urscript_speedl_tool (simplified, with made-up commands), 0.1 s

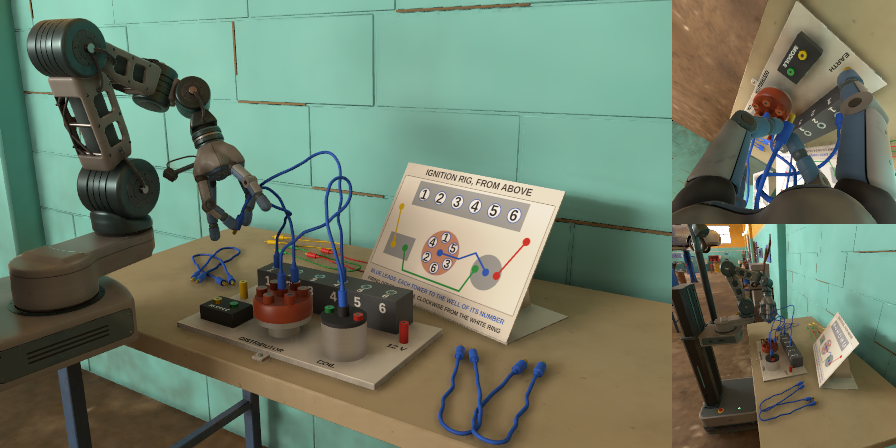R -199 332 1235, 34 88 -32, 70 -1 71, 10, tips 0 -14 156, 97 0 156, 0 14 156, -97 0 156. Base. Camera 529, -1 27 96, 100 2 0

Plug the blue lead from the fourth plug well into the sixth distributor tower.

speedl(in_tool([-0.066, 0.012, 0.077, -0.05, -0.18, 0.01]), a=5)
rq_move(255)
set_thumb([0.000, 0.000, 0.000])
set_index([0.000, 0.000, 0.000])
set_middle([0.000, 0.000, 0.000])
set_ring([0.000, 0.000, 0.000])
set_base([0.000, 0.000, 0.00])
